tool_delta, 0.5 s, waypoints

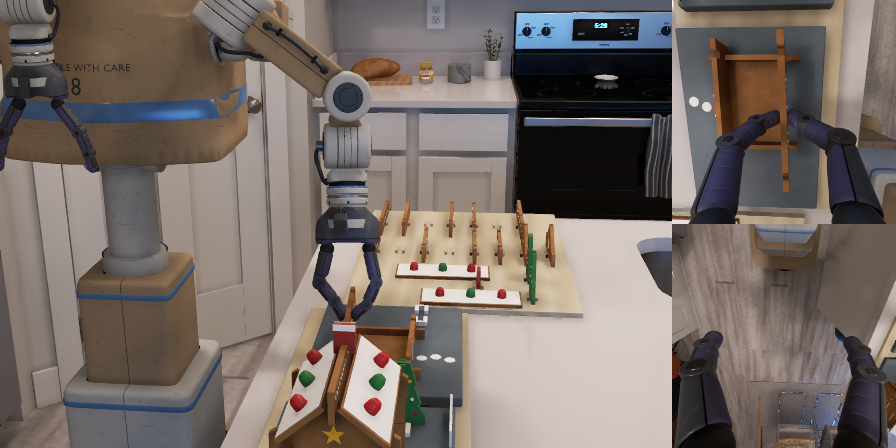R -440 314 1310, 0 100 0, 99 0 -13, 126, tips 0 -74 146, 0 74 147. L 8 511 1193, -1 95 -31, -100 2 9, 2, tips 0 9 146, 0 -9 146. Base. Camera 604, -1 30 95, 100 2 0

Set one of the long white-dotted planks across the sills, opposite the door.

R501500500 L506503507498501504498t500493496i500512495 B500500500
